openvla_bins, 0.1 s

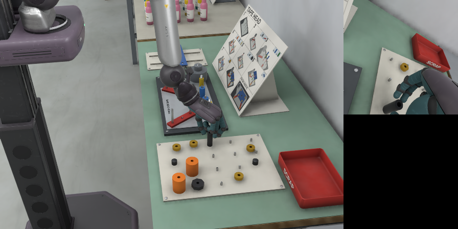R 122 57 1291, 3 82 57, 97 12 -23, 22, tips 15 28 124, 24 65 126, 7 66 125, -10 41 66, -22 39 60. Base. Camera 845, -3 -82 -57

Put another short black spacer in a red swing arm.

128 129 129 128 128 128 29 128 126 128 128 126 128 128 130 128 128 128 128 128 128 128 128 128 128
